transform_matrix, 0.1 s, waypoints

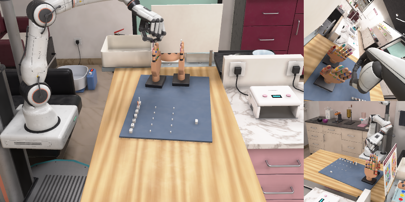R 589 267 238, 5 -22 -97, 97 -23 10, 0, tips 25 56 154, 26 74 157, 10 64 89, -14 61 79, -31 59 72. Base. Camera 714 -1308 823, -8 86 -50, 100 8 -2
matrix: 0.247 0.968 0.051 0.589 0.948 -0.230 -0.222 0.267 -0.203 0.103 -0.974 0.238; gripper: 0.000; thumb: 0.025 0.056 0.154; index: 0.026 0.074 0.157; middle: 0.010 0.064 0.089; ring: -0.014 0.061 0.079; little: -0.031 0.059 0.072
base: 0.000 0.000 0.000

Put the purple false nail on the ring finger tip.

matrix: 0.240 0.969 0.061 0.591 0.949 -0.221 -0.225 0.267 -0.205 0.112 -0.972 0.233; thumb: 0.025 0.062 0.151; index: 0.028 0.066 0.153; ring: -0.014 0.062 0.079
base: -0.001 0.000 0.001
